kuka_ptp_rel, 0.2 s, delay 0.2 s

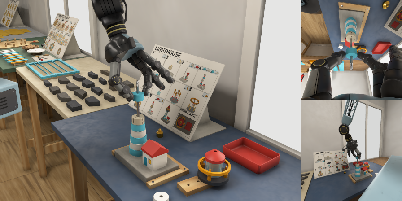R joints 43 23 28 133 -63 45 55, 467 -269 234, -10 -46 -88, 95 -30 4, 33, tips 0 -30 176, 30 111 168, 0 26 178, -30 112 167. Torso joints 569. Camera -281 -840 576, 76 53 -37, 57 -82 0

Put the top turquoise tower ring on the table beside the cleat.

PTP_REL {A1 0.63, A2 -3.14, A3 0.94, A4 -1.04, A5 4.58, A6 1.68, A7 -4.81}
GRIP(17.7)
SET_thumb({thumb_x 0.0, thumb_y 1.2, thumb_z -1.1})
